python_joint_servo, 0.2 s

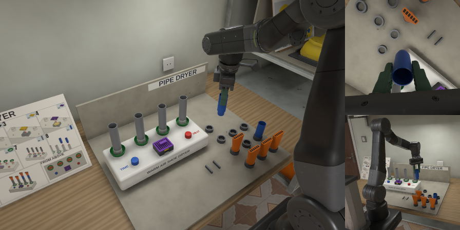R joints 7 27 87 0 66 -52, 509 -125 254, -1 0 -100, -71 71 0, 31. Torso joints 506. Base. Camera 44 415 743, 64 -43 -63, -56 -83 0
arm.servo_j([0.130, 0.479, 1.515, -0.004, 1.152, -0.915])
arm.gripper.move(0.031)
torso.move(0.506)
base.move(0.000, 0.000, 0.000)

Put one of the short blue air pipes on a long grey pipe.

arm.servo_j([0.040, 0.499, 1.432, 0.002, 1.213, -0.827])
arm.gripper.move(0.025)
